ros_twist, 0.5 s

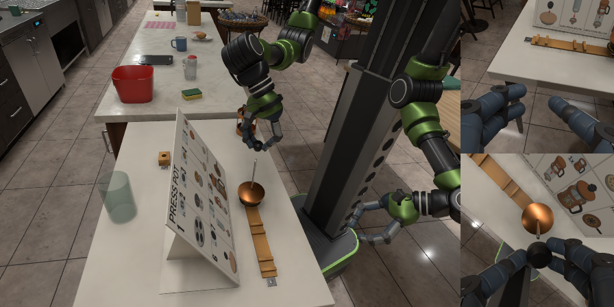R 528 100 236, 0 0 -100, 52 -86 0, 19, tips 0 -18 145, 12 18 146, -12 17 147. L 376 369 92, 80 -19 -57, -24 -97 0, 24, tips 0 21 146, 12 -20 147, -12 -20 146. Base. Camera 886 547 642, -41 -67 -62, -88 48 5

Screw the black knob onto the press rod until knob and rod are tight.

right_twist: {linear: {x: -0.001, y: 0.001, z: -0.017}, angular: {x: 0.00, y: -0.01, z: 0.00}}
right_gripper: {position: 0.004}
right_thumb: {thumb_x: 0.000, thumb_y: -0.003, thumb_z: 0.002}
right_index: {index_x: 0.000, index_y: 0.000, index_z: 0.000}
right_middle: {middle_x: 0.000, middle_y: 0.000, middle_z: 0.000}
left_twist: {linear: {x: 0.000, y: 0.001, z: 0.000}, angular: {x: 0.00, y: 0.00, z: 0.00}}
left_gripper: {position: 0.024}
left_thumb: {thumb_x: 0.000, thumb_y: 0.000, thumb_z: 0.000}
left_index: {index_x: 0.000, index_y: 0.000, index_z: 0.000}
left_middle: {middle_x: 0.000, middle_y: 0.000, middle_z: 0.000}
cmd_vel: {linear: {x: 0.001, y: 0.001}, angular: {z: 0.000}}
